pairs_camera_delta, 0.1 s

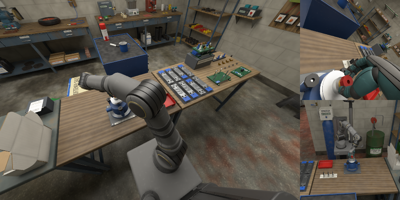R -227 -39 641, 0 63 78, 49 -68 55, 26, tips 13 18 105, 20 56 105, 6 59 105. Base. Camera 660, 0 -63 -78

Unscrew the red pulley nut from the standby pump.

position x=+0 y=+0 z=-1 rotation rx=-0.4 ry=-22.9 rz=-28.4 grip=-18 thumb thumb_x=+1 thumb_y=+7 thumb_z=-2 index index_x=-1 index_y=-3 index_z=-1 middle middle_x=+0 middle_y=-4 middle_z=-1 | base forward=+0 left=+0 turn_left=+0.0
